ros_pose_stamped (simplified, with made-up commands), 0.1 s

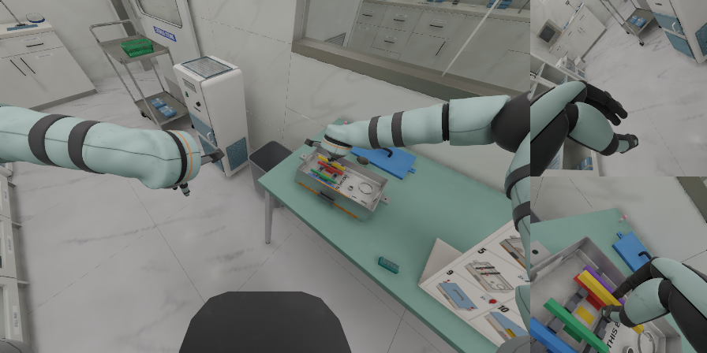R 582 -240 108, 0 0 -100, 78 -63 0, 2, tips 13 29 105, 13 49 106, 5 37 59. L 387 204 227, 0 0 -100, -64 -76 0, 24, tips 12 -21 105, 18 -57 105, 4 -57 105. Base. Head 0 44. Camera 141 0 581, 62 0 -78, 0 -100 0
right_pose: {position: {x: 0.5825, y: -0.2402, z: 0.1079}, orientation: {x: -0.903, y: -0.430, z: 0.000, w: 0.001}}
right_gripper: {position: 0.0018}
right_thumb: {thumb_x: 0.0129, thumb_y: 0.0285, thumb_z: 0.1047}
right_index: {index_x: 0.0135, index_y: 0.0491, index_z: 0.1062}
right_middle: {middle_x: 0.0052, middle_y: 0.0366, middle_z: 0.0588}
left_pose: {position: {x: 0.3867, y: 0.2038, z: 0.2266}, orientation: {x: 0.939, y: -0.343, z: -0.002, w: 0.001}}
left_gripper: {position: 0.0235}
left_thumb: {thumb_x: 0.0122, thumb_y: -0.0213, thumb_z: 0.1049}
left_index: {index_x: 0.0180, index_y: -0.0574, index_z: 0.1050}
left_middle: {middle_x: 0.0036, middle_y: -0.0574, middle_z: 0.1051}
base: {forward: 0.0000, left: 0.0000, turn_left: 0.000}
head: {pan: 0.001, tilt: 0.769}

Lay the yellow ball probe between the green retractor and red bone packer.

right_pose: {position: {x: 0.5825, y: -0.2400, z: 0.1082}, orientation: {x: -0.904, y: -0.427, z: -0.002, w: -0.001}}
right_gripper: {position: 0.0000}
right_thumb: {thumb_x: 0.0135, thumb_y: 0.0327, thumb_z: 0.1038}
right_index: {index_x: 0.0141, index_y: 0.0443, index_z: 0.1050}
right_middle: {middle_x: 0.0051, middle_y: 0.0364, middle_z: 0.0593}
left_pose: {position: {x: 0.3868, y: 0.2040, z: 0.2266}, orientation: {x: 0.939, y: -0.343, z: -0.002, w: 0.001}}
left_gripper: {position: 0.0231}
left_thumb: {thumb_x: 0.0123, thumb_y: -0.0214, thumb_z: 0.1049}
left_index: {index_x: 0.0179, index_y: -0.0575, index_z: 0.1050}
left_middle: {middle_x: 0.0036, middle_y: -0.0574, middle_z: 0.1053}
base: {forward: 0.0000, left: 0.0001, turn_left: 0.000}
